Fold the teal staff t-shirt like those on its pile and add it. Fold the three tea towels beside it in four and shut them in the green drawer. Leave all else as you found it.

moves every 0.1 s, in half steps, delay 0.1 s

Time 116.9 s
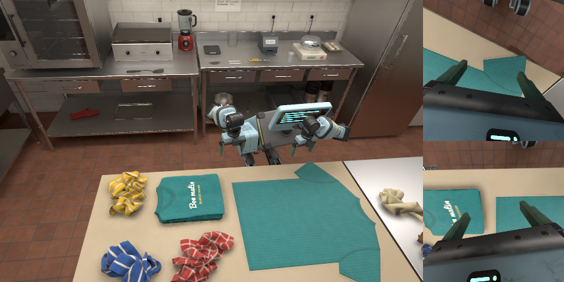C542 R533742499500600500595500532110e509726562 L638764522499600501595500531110e701745548

hold
R500496500 L500496500
R499488501e499488501 L499488501e499488504
R500478503e496476504 L500476503e499476507
R499468504e494466503 L500466503e497466509
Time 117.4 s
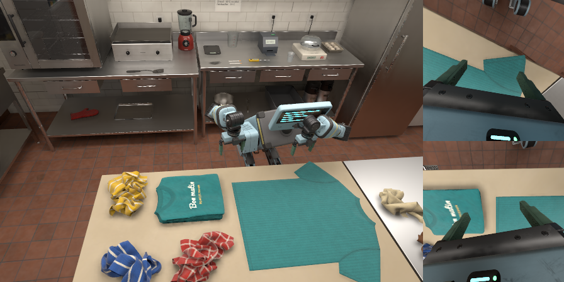C542 R533740500500600500595500532110e510725563 L638762522499600501595500531110e701744548

R499460501e493462502 L500460503e496460510
R499452501499500499500e496458499 L499454501499500499500e495454511
R500446500e499456499 L500448500e490452513
R500454500e499456499 L500452500e493456510
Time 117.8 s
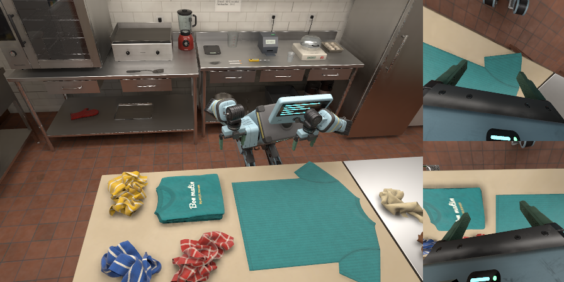C542 R532730500500600500595500532110e509716563 L638752523500600500595500531110e700735551

R500458500e497458500 L500458500e496458510
R500458500e497458500 L499458499e496458510
R500458500e497458500 L499458499e496458510
R500460500e499458501 L500460500e497458509
